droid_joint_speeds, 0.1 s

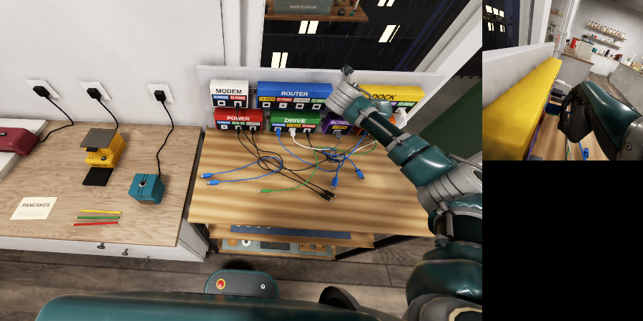R joints 56 45 -62 80 8 -103 125, 626 -418 178, 35 -34 -87, -12 -94 32, 0, tips 14 38 106, 19 53 108, 7 45 63, -10 43 55, -22 42 51. Torso joints 758. Base. Head 3 57. Camera 113 -1 666, 54 3 -84, 5 -100 0

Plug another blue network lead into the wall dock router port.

[-0.02, 0.02, 0.01, -0.02, 0.00, 0.04, 0.01, 1.00, 0.000, 0.000, 0.000, 0.000, 0.000, 0.000, 0.000, 0.000, 0.000, 0.000, 0.000, 0.000, 0.000, 0.000, 0.000, 0.000, 0.000, 0.000, 0.00, 0.00, 0.00]
